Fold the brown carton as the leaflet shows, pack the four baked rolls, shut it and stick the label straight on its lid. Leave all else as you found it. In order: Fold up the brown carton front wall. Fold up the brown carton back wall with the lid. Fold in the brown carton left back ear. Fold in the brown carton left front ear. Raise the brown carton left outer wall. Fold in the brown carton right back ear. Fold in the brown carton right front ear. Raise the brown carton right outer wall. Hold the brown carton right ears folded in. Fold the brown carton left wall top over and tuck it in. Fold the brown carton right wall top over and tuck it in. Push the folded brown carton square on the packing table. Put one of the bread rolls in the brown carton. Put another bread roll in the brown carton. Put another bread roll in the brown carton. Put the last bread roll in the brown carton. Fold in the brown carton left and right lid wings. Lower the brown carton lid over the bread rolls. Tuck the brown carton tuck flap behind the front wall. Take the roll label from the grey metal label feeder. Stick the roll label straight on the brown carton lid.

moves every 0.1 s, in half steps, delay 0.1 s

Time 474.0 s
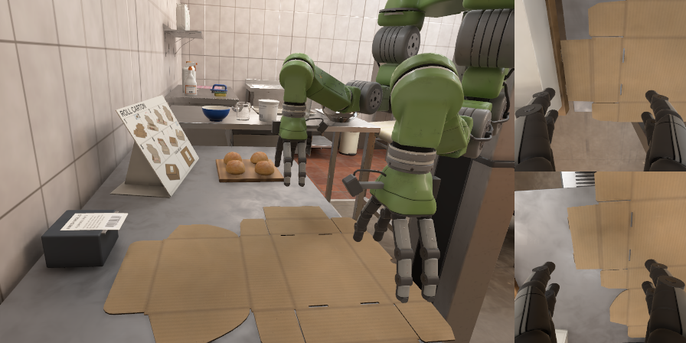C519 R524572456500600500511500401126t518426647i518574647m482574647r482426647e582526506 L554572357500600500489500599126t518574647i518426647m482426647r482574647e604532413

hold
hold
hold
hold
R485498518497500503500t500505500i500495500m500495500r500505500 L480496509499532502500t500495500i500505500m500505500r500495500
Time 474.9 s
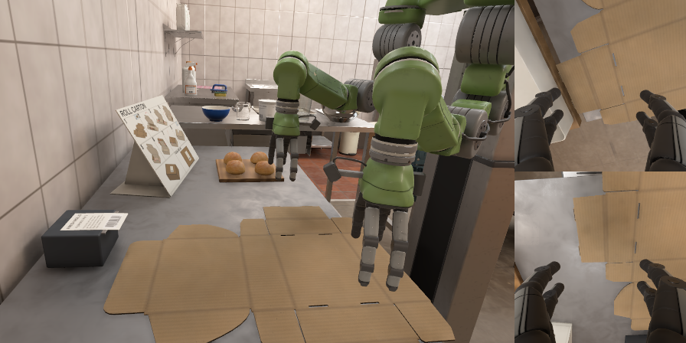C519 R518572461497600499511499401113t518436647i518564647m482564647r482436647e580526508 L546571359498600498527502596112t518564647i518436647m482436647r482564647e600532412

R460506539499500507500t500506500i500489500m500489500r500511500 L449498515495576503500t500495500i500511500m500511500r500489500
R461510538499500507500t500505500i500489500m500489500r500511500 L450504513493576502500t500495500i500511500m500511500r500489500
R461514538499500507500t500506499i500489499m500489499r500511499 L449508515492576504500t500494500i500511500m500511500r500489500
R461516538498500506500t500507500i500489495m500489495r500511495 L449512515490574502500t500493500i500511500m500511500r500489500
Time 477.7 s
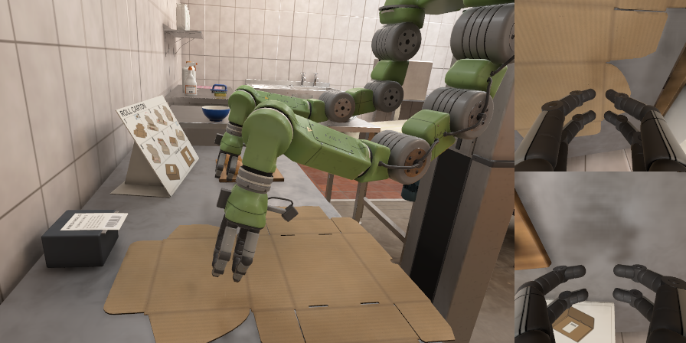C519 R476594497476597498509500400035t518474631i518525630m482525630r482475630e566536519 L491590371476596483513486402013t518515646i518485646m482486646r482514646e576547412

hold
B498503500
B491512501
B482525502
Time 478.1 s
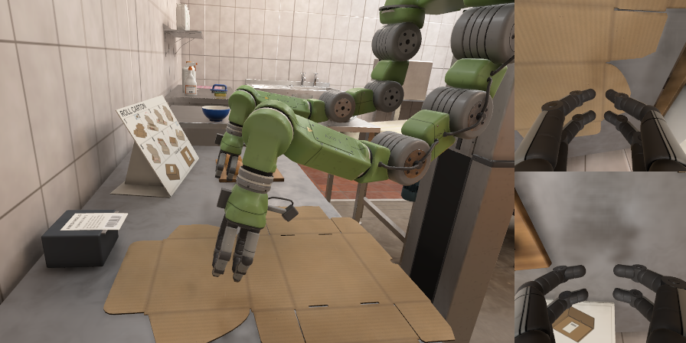C519 R477594497476597498509500400035t518474631i518525630m482525630r482475630e567536518 L492590371476596483513486402013t518515646i518485646m482486646r482514646e576547412

B474536503
B469544504
B467546505
B469544505
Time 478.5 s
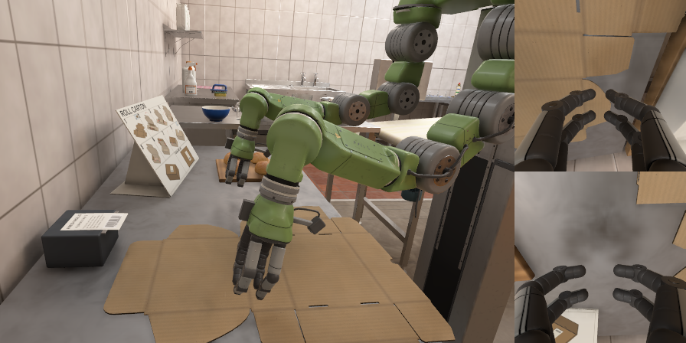C519 R488594483476597497510500400035t518474631i518525630m482525630r482475630e578536505 L504590357476596483514486402013t518515646i518485646m482486646r482514646e588547399

B473537504
L494498510 B481526502
B490513501
hold
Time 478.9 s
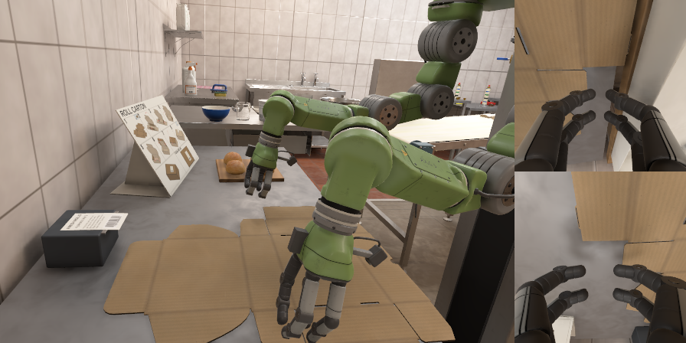C519 R502594465476597498511501401035t518474631i518525630m482525630r482475630e591536489 L520590340476596484515487402013t518515646i518485646m482486646r482514646e602547383

hold
hold
hold
hold
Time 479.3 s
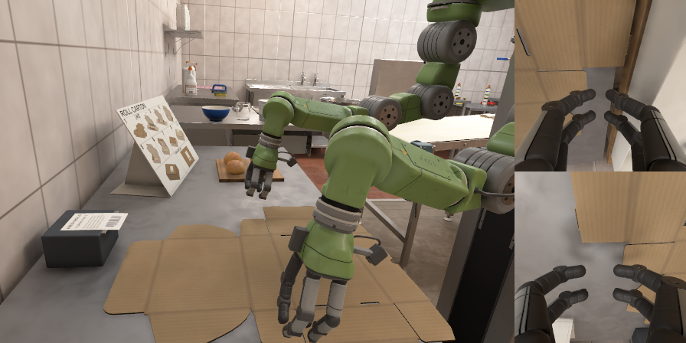C519 R501595466476597497511500401035t518474631i518525630m482525630r482475630e591536489 L519590341476596483515486402013t518515646i518485646m482486646r482514646e603547383

hold
hold
hold
hold
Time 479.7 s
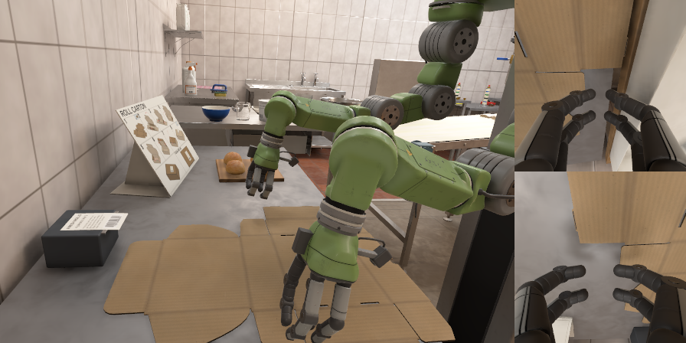C519 R503594465476597498511500401035t518474631i518525630m482525630r482475630e592536489 L520590339476596483515486402013t518515646i518485646m482486646r482514646e603547382

hold
E490498
E465494
E432488
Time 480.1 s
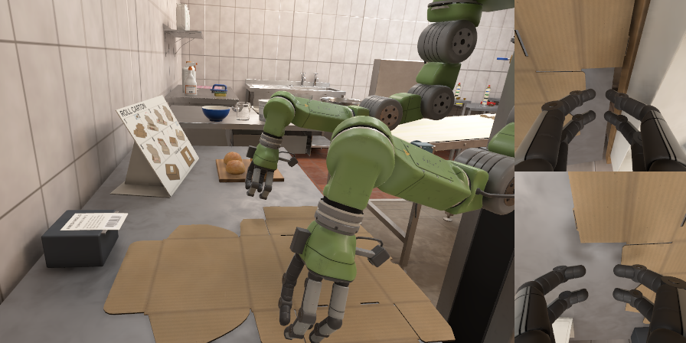C519 R502594465476597497511500401035t518474631i518525630m482525630r482475630e592536489 L520590340476596483515486402013t518515646i518485646m482486646r482514646e603547383

E404484
E393482
E403483
E432488
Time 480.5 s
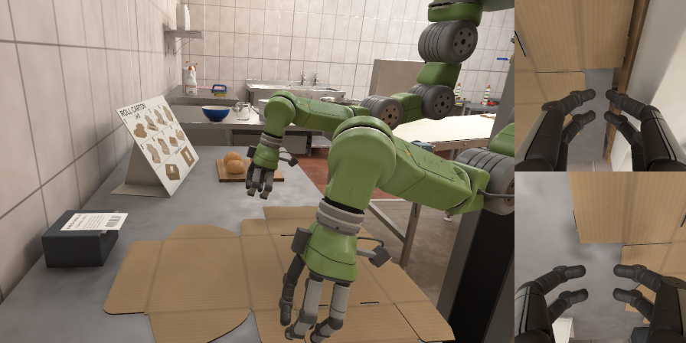C519 R502594465476597497511500401035t518474631i518525630m482525630r482475630e592536489 L520590340476596483515486402013t518515646i518485646m482486646r482514646e603547383

hold
hold
hold
hold
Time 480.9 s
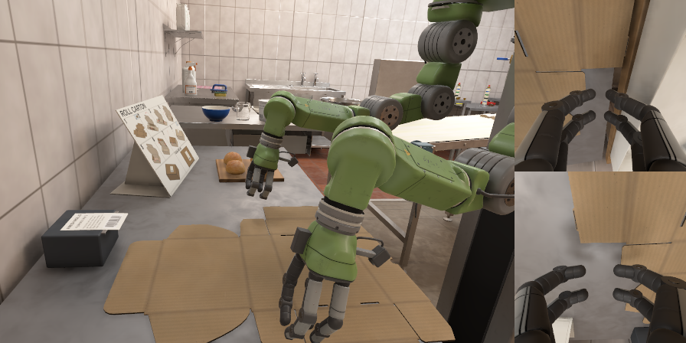C519 R502594465476597497511500401035t518474631i518525630m482525630r482475630e592536489 L520590340476596483515486402013t518515646i518485646m482486646r482514646e603547383

hold
hold
R492518499 L494518499
R484538498 L488538498
R482546500 L488544500
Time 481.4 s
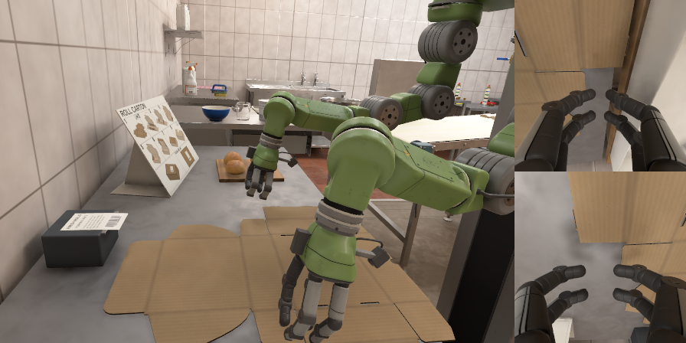C519 R502596465476597497511500401035t518474631i518525630m482525630r482475630e591536488 L519591340476596483515486402013t518515646i518485646m482486646r482514646e603547382

R488540500 L492540501
R496530501 L496530499
R502524502 L502522500
R504520502 L506518503
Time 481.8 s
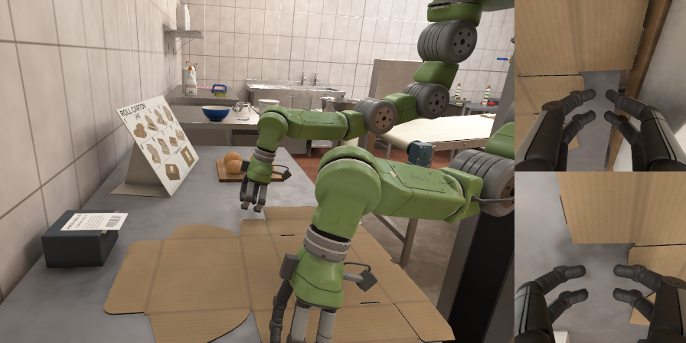C519 R498605464477597498511500401035t518474631i518525630m482525630r482475630e588537488 L517600339476596483515486402013t518515646i518485646m482486646r482514646e602548382

R506518501 L506518503
R504510501
hold
R502502502
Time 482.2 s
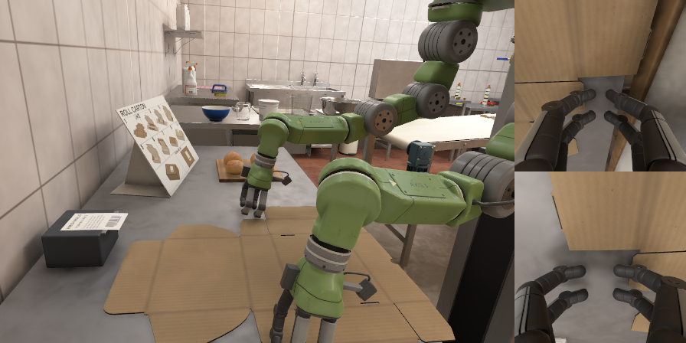C519 R499608464476597497511500401034t518474631i518525630m482525630r482475630e588539488 L517604339476596483515486402013t518515646i518486646m482486646r482514646e602549382

hold
R504502502i500500501 L501502504
R507502511 L506502515
R513502522 L512502530
R525502541500498500500 L522502551
R535502559500496500500i500501501 L532500569i500495502
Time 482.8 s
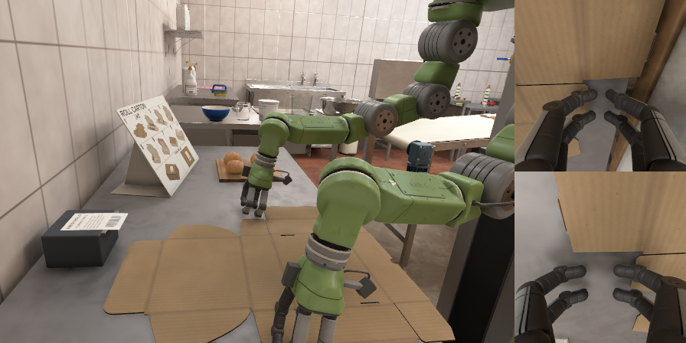C519 R500608466476597497511500401034t518475630i518525630m482525630r482475630e589539489 L518604342476596483515486402010t518515646i518489645m482486646r482514646e604550384

R545502576500496500500 L540500582
R550504585 L545500588i500493503
R549504589 L547500591
R547504587 L545502586i500493503
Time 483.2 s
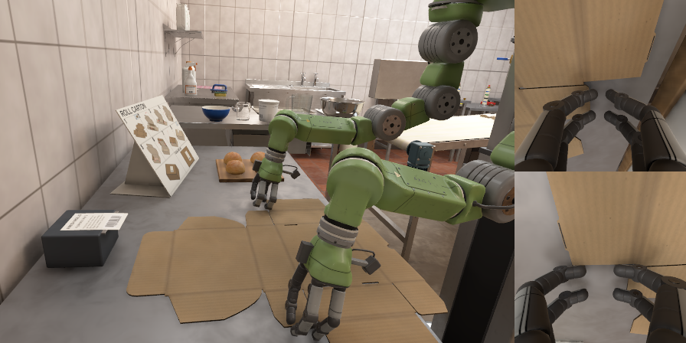C519 R507608478476597497513500401034t518475631i518525630m482525630r482475630e599544496 L524604355476595483515486402010t518515646i518489645m482486646r482514646e614556392

R544504578i500500501 L542502578
R538504567e536500519 L536504567i500493502e524510515
R528504550 L526504550i500493502
R518502533 L516502530
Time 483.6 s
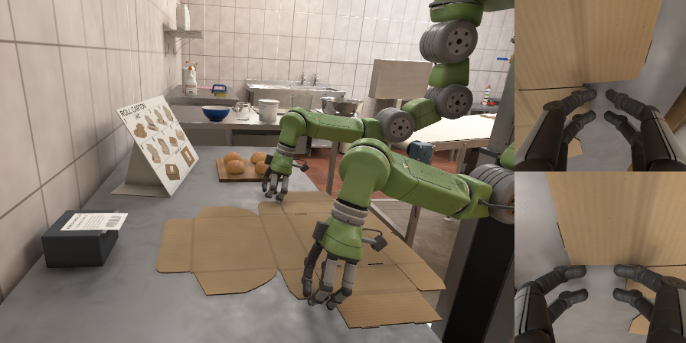C519 R517608497476597496513499401034t518475630i518525630m482525630r482475630e609545501 L534604374476595482515486402012t518515646i518487646m482486646r482514646e623559399

R502498514 L503496506i500492502
R489492505 L491492491i500492503
R488492500i500500501 L491492489
hold
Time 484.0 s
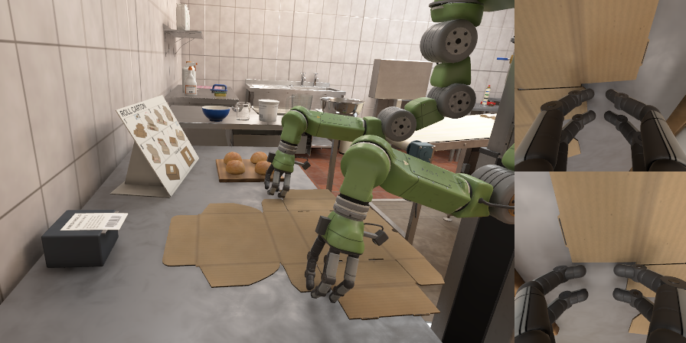C519 R517608501476597497513500401035t518475631i518525631m482525630r482475630e609545502 L535603376476596483515486402017t518515646i518482648m482486646r482514646e624560400

Ri500500499 Li500502499
R504496501 Li500504498
Li500505498
hold
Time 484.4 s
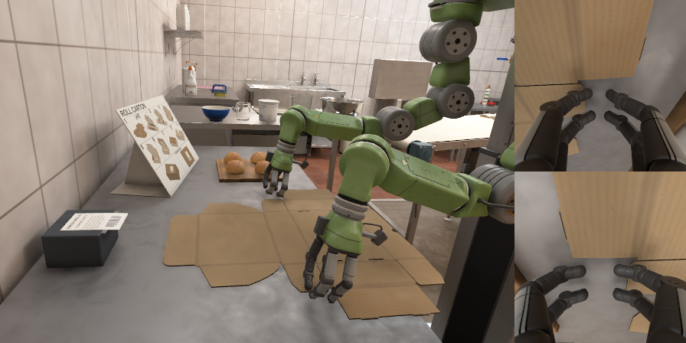C519 R517607501476597497513500401035t518475631i518525631m482525630r482475630e609545502 L535603376476596483515486402017t518515646i518482648m482486646r482514646e624559399

hold
L500498500
hold
hold
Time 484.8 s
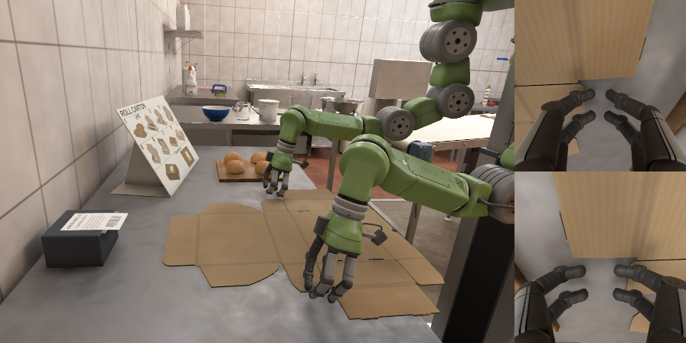C519 R517607501476597497513500401035t518475631i518525630m482525630r482475630e609545502 L535603376476596483515486402014t518515646i518485647m482486646r482514646e624559399

hold
R508460499500498500500t500494499i500506500m500506500r500494500 L504464501t500506500i500494500m500493500r500507500
R519426492502492502500t500493499i500507500m500507500r500493500 L507434509502500498500t500512500i500489500m500488500r500512500
R548432468509468505500t500495500 L503438541505500493500t500516500i500484500m500483500r500517500
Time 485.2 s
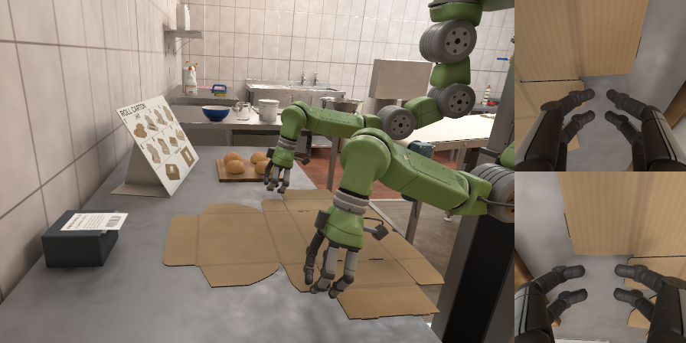C519 R517602501476597497514500401040t518471630i518528630m482527630r482472630e610544502 L535598376476596483515486402020t518518646i518482647m482483646r482517646e624559399

R578460443519442506500 L499460574507500489500t500517500i500482500m500482500r500518500
R594480427525426509500i500501500 L492480596510500485500t500517500i500481500m500481500r500519500
R599490422525420509500 L488494607512500483500t500518500i500481500m500481500r500519500
R599496420525418509500 L486502611512500483500t500518500i500481500m500481500r500519500
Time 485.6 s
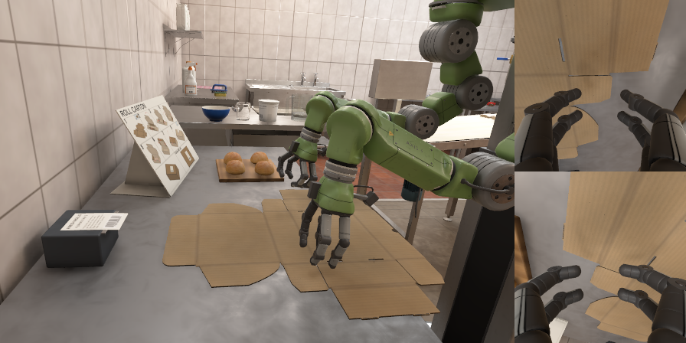C519 R534594488471596499554516417048t518468631i518532630m482532630r482468630e625542500 L534591393485598489514491401062t518539647i518462647m482462646r482538646e618554402

R599498420525418509500e584508523 L486502611512500483500t500518500i500481500m500481500r500519500
R601498420525418509500 L488502611512500483500t500517500i500482500m500482500r500518500
R603496422525418509500 L489502603512500485500
R603496422525416509500 L494500564509500491500
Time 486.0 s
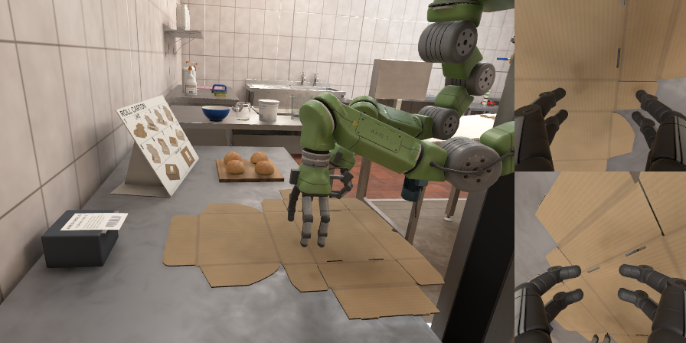C519 R554593471464593498588533466048t518468631i518532630m482532630r482468630e644543505 L531592417497600497513497401107t518562647i518439647m482439647r482561647e609548408

R596496426523422507500
R561498451516450504500 Lm500499500r500501500
R525500481
L500500498
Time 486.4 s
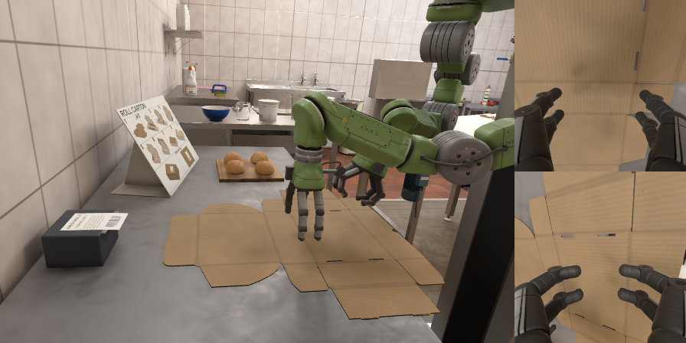C519 R569592460461592495591539511048t518468631i518532630m482532630r482468630e650540515 L531592422500600499513499401114t518565647i518435647m482435647r482565647e605545411

hold
hold
R502498500
R502498498
